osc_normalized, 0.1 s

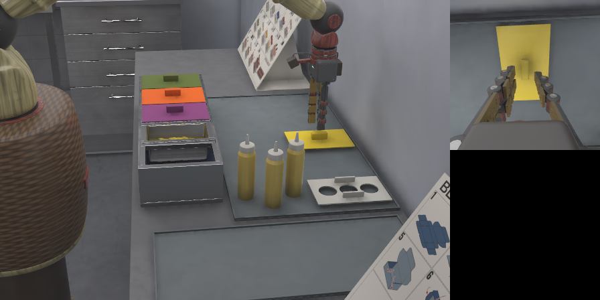R 799 199 73, 1 0 -100, 4 -100 0, 34. Base. Camera 424 -1225 749, 8 88 -47, 100 -8 1

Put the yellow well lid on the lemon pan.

[0.008, 0.002, -0.061, 0.000, 0.000, 0.000, 0.48, 0.000, 0.000, 0.000]
